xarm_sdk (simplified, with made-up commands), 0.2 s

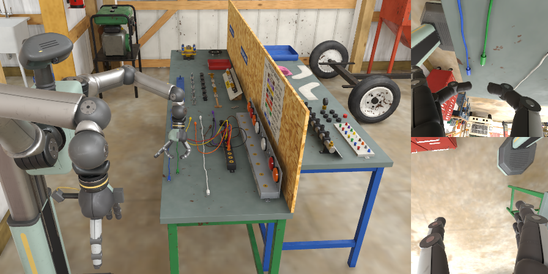R 341 -591 435, 0 0 -100, 0 100 0, 126, tips 0 -75 145, 23 74 147, 0 74 147, -23 74 147. L 490 281 78, -7 -47 -88, 100 -1 -8, 25, tips 0 22 129, 23 -101 131, 0 -21 131, -23 -102 129. Base. Camera 537 -1236 1057, 5 87 -49, 100 -6 0
right.set_servo_cartesian([340.7, -591.4, 435.0, 179.9, -0.1, -180.0])
right.set_gripper_position(850)
right.move_thumb(0.0, -75.3, 145.1)
right.move_index(23.0, 73.6, 146.7)
right.move_middle(0.0, 73.6, 146.7)
right.move_ring(-23.0, 73.6, 146.7)
left.set_servo_cartesian([490.2, 280.8, 78.3, -175.1, 28.0, 91.6])
left.set_gripper_position(171)
left.move_thumb(0.0, 22.4, 129.4)
left.move_index(23.0, -101.0, 130.7)
left.move_middle(0.0, -20.6, 130.8)
left.move_ring(-23.0, -102.4, 129.4)
base.move(0.0, 0.0, 0.0)

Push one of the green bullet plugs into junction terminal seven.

right.set_servo_cartesian([340.2, -591.2, 435.2, 179.9, -0.1, -180.0])
left.set_servo_cartesian([490.0, 281.7, 62.3, -174.0, 28.3, 92.6])
left.move_thumb(0.0, 22.9, 129.2)
left.move_index(23.0, -103.1, 129.4)
left.move_middle(0.0, -20.4, 130.7)
left.move_ring(-23.0, -102.4, 128.9)
base.move(-0.1, 0.0, 0.0)
